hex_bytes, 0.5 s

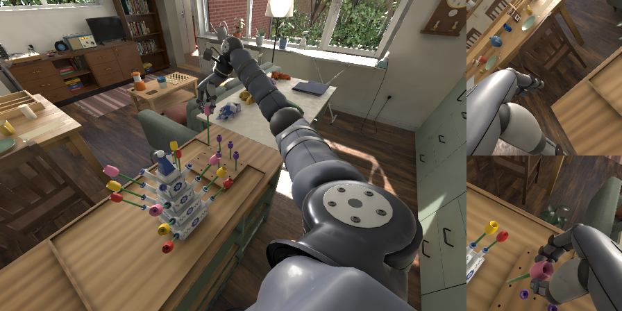R -99 339 621, -1 92 -39, -83 21 51, 19, tips 15 28 125, 24 63 125, 6 62 126, -10 42 56, -22 42 51. L -553 248 42, 0 100 0, 72 0 -70, 96, tips 15 12 123, 21 -106 124, 4 -106 125, -13 -107 122, -28 -104 102. Base. Head -46 43. Camera 702, 0 68 73, 100 0 0

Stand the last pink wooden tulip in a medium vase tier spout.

CF7AA58C69A69624E9F3F800800800800800800800800800800800800800800800800800800800800800000800800800800800800800800800800800800800800800800800800800800
